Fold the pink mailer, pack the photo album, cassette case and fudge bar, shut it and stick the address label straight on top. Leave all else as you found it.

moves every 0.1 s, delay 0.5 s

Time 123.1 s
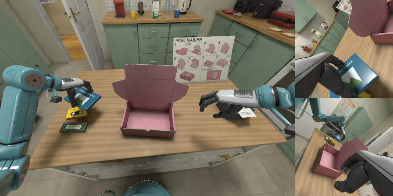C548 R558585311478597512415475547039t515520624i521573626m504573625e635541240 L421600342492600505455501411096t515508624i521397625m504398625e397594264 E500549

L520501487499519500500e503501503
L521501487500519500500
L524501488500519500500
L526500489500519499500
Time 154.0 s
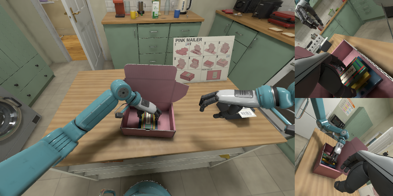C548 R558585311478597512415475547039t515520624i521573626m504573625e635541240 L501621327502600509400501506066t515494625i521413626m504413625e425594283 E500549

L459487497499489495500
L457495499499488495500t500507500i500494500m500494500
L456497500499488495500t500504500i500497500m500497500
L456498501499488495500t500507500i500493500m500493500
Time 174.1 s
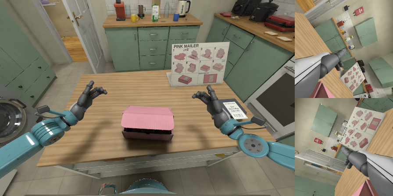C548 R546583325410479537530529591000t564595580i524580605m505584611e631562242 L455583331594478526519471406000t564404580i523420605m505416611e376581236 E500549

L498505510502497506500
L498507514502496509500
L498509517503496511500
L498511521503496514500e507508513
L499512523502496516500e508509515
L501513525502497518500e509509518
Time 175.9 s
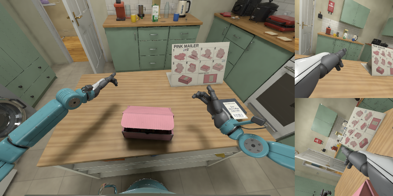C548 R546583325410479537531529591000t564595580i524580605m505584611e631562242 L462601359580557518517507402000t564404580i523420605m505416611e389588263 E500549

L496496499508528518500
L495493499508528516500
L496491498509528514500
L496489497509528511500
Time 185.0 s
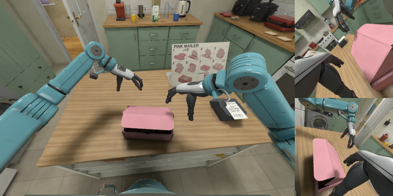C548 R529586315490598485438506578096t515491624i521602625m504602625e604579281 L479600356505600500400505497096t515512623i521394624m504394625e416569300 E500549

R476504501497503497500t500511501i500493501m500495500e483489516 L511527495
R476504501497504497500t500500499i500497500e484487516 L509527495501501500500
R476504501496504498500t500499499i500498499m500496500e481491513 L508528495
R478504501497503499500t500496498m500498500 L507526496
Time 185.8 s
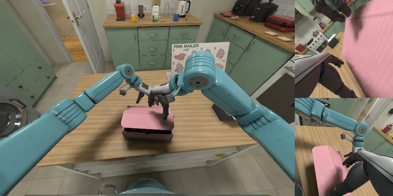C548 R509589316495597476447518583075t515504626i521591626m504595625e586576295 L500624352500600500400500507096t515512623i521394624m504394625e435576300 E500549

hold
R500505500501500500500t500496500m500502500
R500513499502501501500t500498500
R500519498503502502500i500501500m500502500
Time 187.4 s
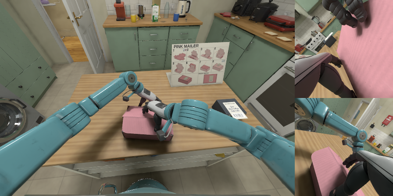C548 R503605314477597505452485587081t516498625i521594625m504594625e594589280 L502631351500600500400500507096t515512623i521394624m504394625e437579299 E500549

R504511505510487509500t497506499i501490499m500491500 Li500498500
R503511503506489504500t498502499i500496499m500496500
R501513499498495498500t499500500i499502500m500503500
R500511496494501494500t499501500i499501500m500505500
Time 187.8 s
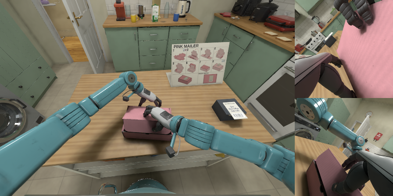C548 R503610314463590522448460576053t518516625i520582626m504585625e603592267 L502631351500600500400500507096t515512623i521396625m504394625e437579299 E500549

R501506496493504493500t498500500i500501500m500504500 Li501499500
R502503497494504493500t497502500i500499500
R503502498494504494500t497501500i500499500m500502500e498497510
R503502497493505494500t498496500i500503500m500506500 Li501500500
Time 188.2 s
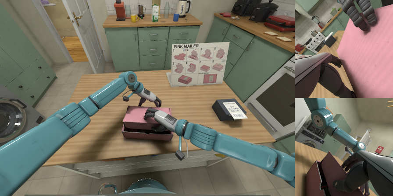C548 R503614315449582527442444559043t519520624i521578626m504577625e610589262 L502631351500600500400500507096t515512623i521394624m504394625e437579299 E500549

R503502496492505492500t497484500i501508500m500511500
R502503495490504491500t498492500i500501500m500504500 Li501500500
R501503495487503489500t498490499i500504500m500506500
R500503496485502488500
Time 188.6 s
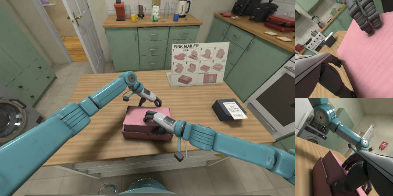C548 R504616312456587521440454565050t520518625i520582625m504582625e609588264 L502631351500600500400500507096t515512623i521393624m504394625e437579299 E500549

R499503496485501487500t499493500i500504500m500506501
R497504497485500488500t499498500i500499500m500502501 L500500500500500500500
R496505498485499488500
R495507499486499489500t499504500i500495500m500495500
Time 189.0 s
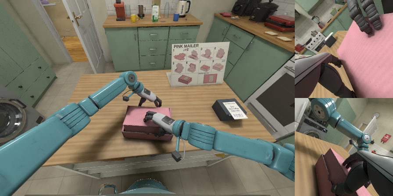C548 R505616310466593514440467573068t517508625i521590625m504591625e607587268 L502630351500600500400500507096t515512623i521394624m504394625e437579299 E500549

R495510499487500490500i500496500
R496509500490500492500t500502500m500495500 Li501498499
Rm500495500
R500503499t500502500i500498500m500499501
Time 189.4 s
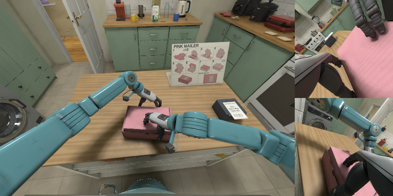C548 R505618308482598494438493579079t516502624i521594625m504597625e600585278 L502630351500600500400500507096t515512623i521395624m504394625e437579299 E500549

Rt500507500i500495500m500497501
Rt500499500i501500500m500496501 Li501496498
Rt500498500i500502500m500495501 Li501495498
Rm500494501
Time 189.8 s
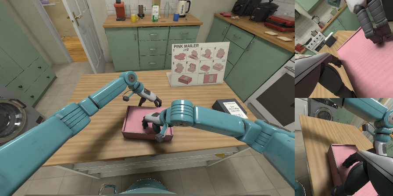C548 R504620307495597478439514578071t515505624i521589625m504593625e592583286 L502630351500600500400500507096t515512623i521395625m504394625e437579299 E500549

Ri500501500 Li501495498
Rm501495501 Li500495498
Li500495498
Rm500496501 Li500495498
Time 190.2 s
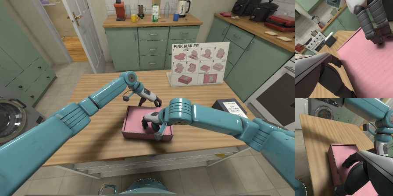C548 R504620307497597477439516577065t515509624i521585625m504592624e591583286 L502630351500600500400500507096t515512623i521397625m504394625e437579299 E500549

hold
R502500499 L500498500t500498501i501498500m500503500
R504492499m500498501 L500492501i501499500e496495503
R506482500 L500486501500499500500t500495501i500503501m500503500e495492504
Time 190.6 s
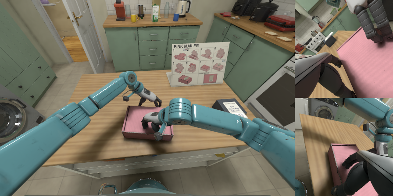C548 R504620307497597477439517577068t515506624i521588625m504589625e591583286 L502630351500600500400500507096t515512623i522395625m504394625e437579299 E500549

R507476501m500502500 L500483501t500498501i500507502m500501500
R509478501501500501500t500501500i500499500 L500484501500499500500t500490502i499513502m500505500
R513481502503500502500 L500484502500499500500t500500501i500503501m500501500
R516484503503500503500m500499499 L500484502500499500500t500496500i500503500m500505500
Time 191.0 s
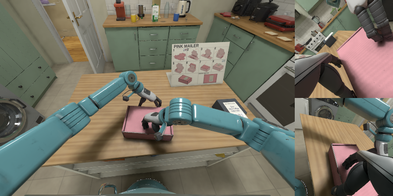C548 R504620306497597476439518577066t515506624i521588625m504585626e592583286 L502630351500600500400500507096t515511623i521393624m504395625e437579299 E500549

R518486503503500503500t500505500i500497500m500497499 L499485502500499500500t500498500m500502500
R518489503504500503500t500503500m500498500 L498486501t500489502i500508501m500504500
R517491503504500503500t500506500i500496500m500498500 L497487500500499500500t500499499i500500499m500503500
R517492504504500503500t500499500i500499500 L495489499t500500499i500502499m500505500
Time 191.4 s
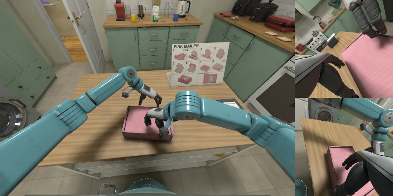C548 R508612307496597477439516577066t515506624i521588625m504586626e594580288 L502624351500600500400500505088t515504625i521403626m504399625e435576300 E500549

R517492503504500503500t500503500i500498500 L492491499500499500500t500502499i500501499m500505500
R518492503504500503500t500499500i500499500 L490492498t500497500i500504500m500505500
R517492503504500503500t500504500i500497500m500499500 L489494497500499500500t500496500i500505500m500505500
R517491505504500503500t500499500i500499500 L488496497t500493500i500505500m500505500
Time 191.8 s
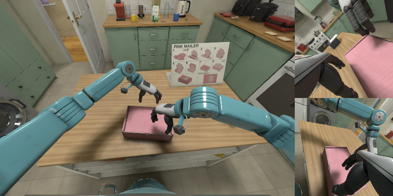C548 R515606308492598482438509578060t515510624i521585625m504584625e602576284 L502617352500600500400500504079t515499626i521407626m504403625e433574301 E500549

R517491507504500503500t500503500i500498500m500499500 L486497497499499500500t500497500i500505500m500505500
R518492508504500503500t500510499i500493500m500496500 L485498497499499500500t500497500i500505500m500505500
R518492508504500504500t500502500i500498500m500497500 L485498496500499500500t500497500i500505500m500505500
R518492507503500504500t500505500i500496500m500497500 L484499495500499500500t500493500i500505500m500505500
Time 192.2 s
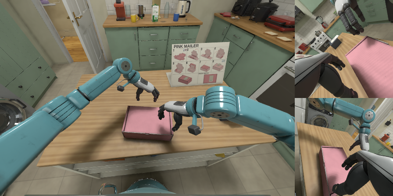C548 R522602310487598488438501578057t515511624i521583625m504583625e611573278 L498613351500600501400500503075t515499625i521409625m505409625e430573301 E500549

R518492506504500503500t500497500i500501500 L484499495500499500500t500497500i500504500m500505500
R518492505504500503500t500499500i500499500m499500500 L484498496500499500500t500494500i500505500m500505500
R518492504504500503500t500499500m500498500 L484498497500499500500t500497500i500504500m500505500
R518492504504500503500t500501500i500498500m500497500 L485499496499499500500t500493500i500505500m499505500
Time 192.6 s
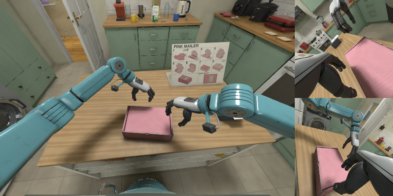C548 R529599313483598494438494578047t515518624i521578625m504581625e618569271 L492612350500600500400500501064t515494625i521416625m505415625e424574300 E500549

R518492503504500503500t500504500i500497500m500498500 L485499496499499500500t500496500i500504500m499504500
R516493501503501503500t500501500i500499500 L486498496t500496500
R509495500m500499500 L492499498i500502500m500501500
R503498500 Lt500491498i500506499m500504499
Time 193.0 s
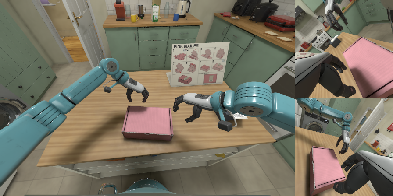C548 R536595315478597500438486578047t515516624i521577625m504579625e625563263 L486611348500600501400500500052t515488625i521422625m505421625e418575297 E500549

Lt500498500i500501500m501500500
L500500500i500499500
hold
R500501500 Li500498500
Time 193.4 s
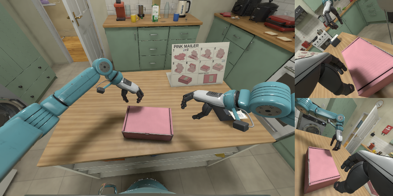C548 R543592317474596505440480577043t515518624i521575625m504577625e630556255 L480611346500600500400500498042t515483625i521426625m504426625e413576295 E500549

R500502502500500501500
R501504503500501504500e502495497 Lm499500500
R501506505500502506500
R503507507501503507500
R505510509501503509500
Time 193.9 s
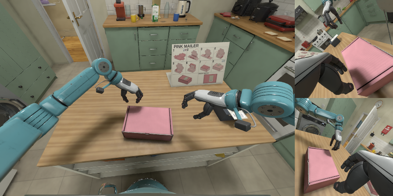C548 R543592317474596505440480577043t515518624i521575625m504576625e631555254 L479611346500600500400500498039t515480625i521427625m505426625e412576295 E500549

R509512510501505511500
R514514512502506512500
R518515512503508512500
R524516512504510512500
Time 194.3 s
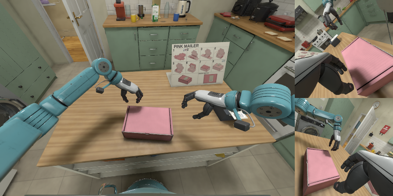C548 R544593317470595505441478578043t515518624i521576625m504576625e631554253 L479611346500600500400500498040t515481625i521426625m504426625e412576295 E500549

R531517511506511511500
R538518509507511510500
R545517506509512509500
R551516502510513507500
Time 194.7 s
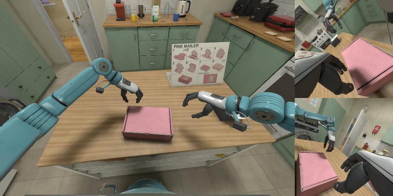C548 R547598322456589509451467581043t515518624i521576625m504576625e632554249 L479610346500600500400500498040t515481625i521426625m504426625e412576295 E500549

R555514497511514505500
R557510492512513503500
R559506487513512501500
R558502481514511500500
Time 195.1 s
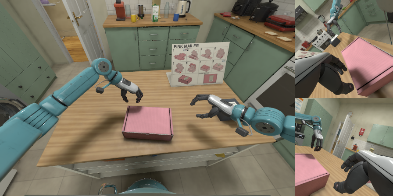C548 R558604327445580524470454584043t515518624i521576625m504576625e634551244 L479611346500600500400500498040t515481625i521426625m504426625e412576295 E500549

R555498478514510498500
R551495475513509496500
R547491474512507496500e500490491 Le500500500
R541489474511506496500
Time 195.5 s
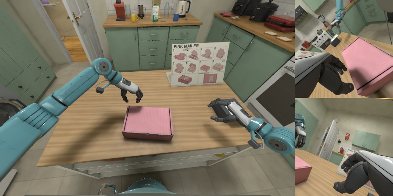C548 R581610327445570546490440579043t515518624i521576625m504576625e635545239 L479611346500600500400500498040t515481625i521426625m504426625e412576295 E500549

R534487476511504496500
R528488478509503495500
R522489482507502496500
R516490486506502497500
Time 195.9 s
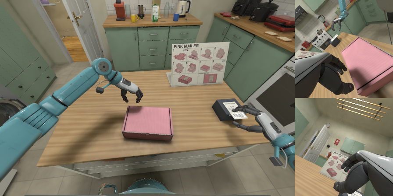C548 R605609318455560566499425567043t515518624i521576625m504576625e635539236 L479611346500600500400500498040t515481625i521426625m504426625e412576295 E500549

R510493490504501498500
R505497495
hold
R500500500
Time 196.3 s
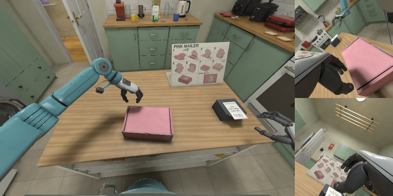C548 R621603308464552577497416555043t515518624i521576625m504576625e635536233 L479611346500600500400500498040t515481625i521426625m504426625e412576295 E500549

hold
hold
R499520509
R498540518
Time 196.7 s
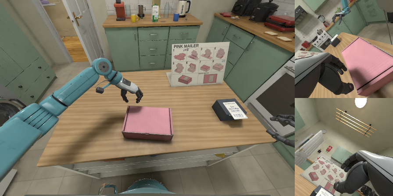C548 R626600304466549581495414550043t515518624i521576625m504576625e635534232 L479611346500600500400500498040t515481625i521426625m504426625e412576295 E500549

R497549524t500501500
R497546526t500502500i500497500m500497500
R497535527t500504500m500499500
R497523527500501500500t501512498i500492499m500496499
R498512523t500504500i500496500m500496500
R498506518t500505500i500496500m500497500
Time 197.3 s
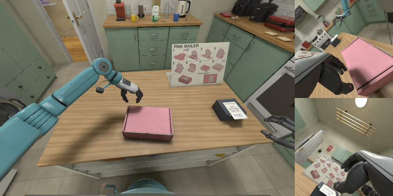C548 R626606306466548581495414550043t515518624i521576625m504576625e635542235 L480610346500600500400500498040t515481625i521426625m504426625e412576295 E500549

R499502515t501513497i500491498m500494499
R499501513t500502500i500496500m500497500
R499500513t499500501m500496501
R499500512t499495502i500503501m500501501
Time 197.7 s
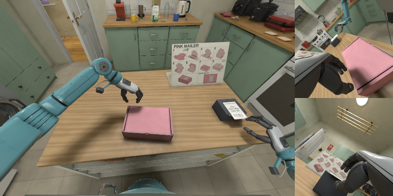C548 R624622317466548581495413550038t515521624i521573625m504574625e632560241 L479610346500600500400500498040t515481625i521426625m504426625e412576295 E500549

R499500507t500508498i500495499m500497499
Rt500501500i500499500m500498500
Rt500505499i500497500m500497500
Rt500497502i500501501m500499501
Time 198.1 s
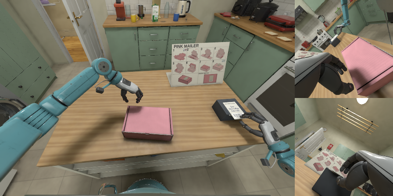C548 R624625325466548581496413550018t516533623i521563624m504568624e631564243 L479611346500600500400500498040t515481625i521426625m504426625e412576295 E500549

Rt500501501i500497500m500495500
Rt500502501i500496500m500495500
Rt500505500i500495500m500494500
Rt500505500i500496500m500495500
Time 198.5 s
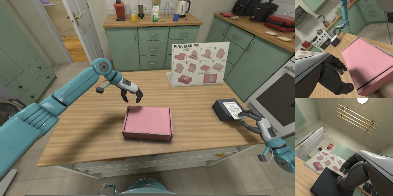C548 R623625329466548581496413550017t515533623i521563625m504566625e630565245 L479611346500600500400500498040t515481625i521426625m504426625e412576295 E500549

Rt500505500i500495500m500495500
Rt500505500i500495500m500494500
Rt500505500i500495500m500499500
Rt500506498i500497499m500497498
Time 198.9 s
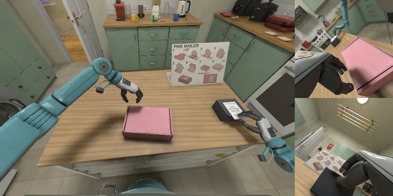C548 R623625329467548581496413550012t515534625i521560625m504560625e630565245 L479611346500600500400500498040t515481625i521426625m504426625e412576295 E500549

Rt502519492i499490495m500492496
Rt503529485i498482491m501488494
Rt504531483i498479489m501486493
Rt504529484
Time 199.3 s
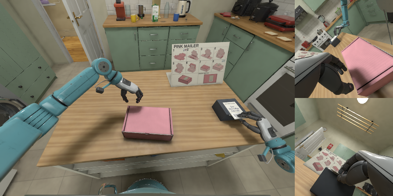C548 R623625329467548581496413550002t515538625i521554626m504556626e630565245 L479610346500600500400500498040t515481625i521426625m504426625e412576295 E500549

Rt503528485
Rm500486493
hold
hold
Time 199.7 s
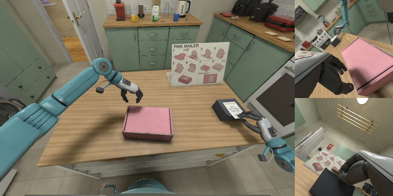C548 R624625329467548581496413549000t516543623i523553625m505556626e630565245 L479611346500600500400500498040t515481625i521426625m504426625e412576295 E500549

R501499493
R501495485
R502491477
R502487474
R502484474
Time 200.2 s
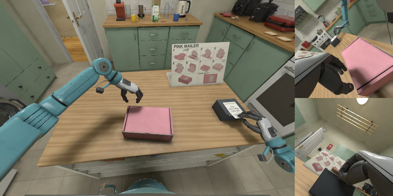C548 R623624329467547581496413549000t515543623i521553625m504555626e630565245 L479611346500600500400500498040t515481625i521426625m504426625e412576295 E500549

R501481473
R493479473
R482479475500500500500
R468481483501501500500
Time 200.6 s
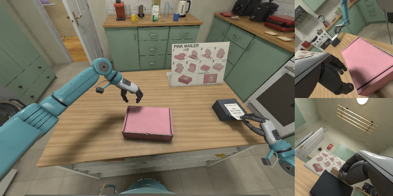C548 R624622324467548581496413550000t516544623i521553625m504554625e632560242 L479611346500600500400500498040t515481625i521426625m504426625e412576295 E500549

R456483491501501500500
R449484496500502500500
R448484497
R448485496500501500500
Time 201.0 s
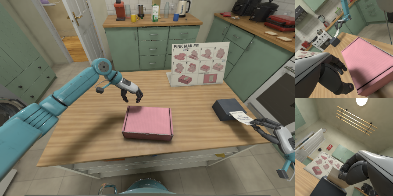C548 R623615312467548581496414550000t516544623i521553625m504554625e634549237 L479610346500600500400500498040t515481625i521426625m504426625e412576295 E500549

R448486497500501501500
R447490501500501501500
R447493505501501500500t504526486i498478488
R447496508501502500500
